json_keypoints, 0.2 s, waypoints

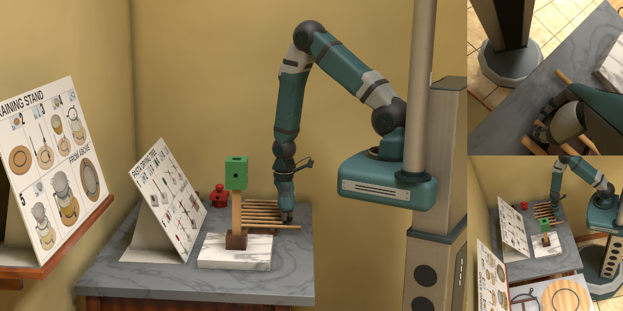R 411 -62 26, 27 -54 -80, -35 72 -60, 10, tips 15 32 125, 21 57 126, 4 58 125. Base. Camera -518 1695 754, 53 -81 -26, -84 -54 0
{"arm": {"points": [379.0, 2.9, 121.9, 416.6, -72.7, 35.2, 405.9, -51.0, 17.0], "thumb": [14.9, 32.3, 124.8], "index": [21.4, 56.8, 126.0], "middle": [4.4, 58.2, 125.2]}, "base": [0.0, 0.0, 0.000]}

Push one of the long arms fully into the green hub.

{"arm": {"points": [379.1, 2.8, 121.9, 414.8, -69.1, 32.1, 407.8, -54.7, 20.1], "thumb": [15.9, 43.5, 121.8], "index": [20.4, 53.9, 123.9], "middle": [4.4, 54.8, 124.7]}, "base": [0.3, 0.0, 0.000]}
